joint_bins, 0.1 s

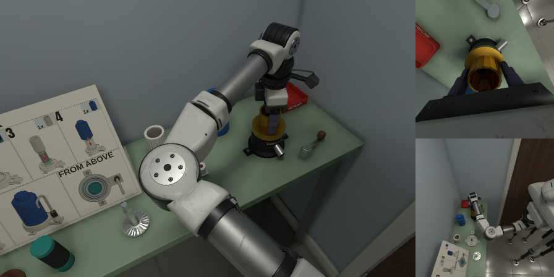R joints -19 99 79 95 80 100 48, 693 -259 105, 0 -1 -100, -80 60 -1, 70. Torso joints 534. Camera 349 152 601, 58 -35 -73, -58 -81 -7

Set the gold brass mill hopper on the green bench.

127 130 130 128 125 125 172 161 128
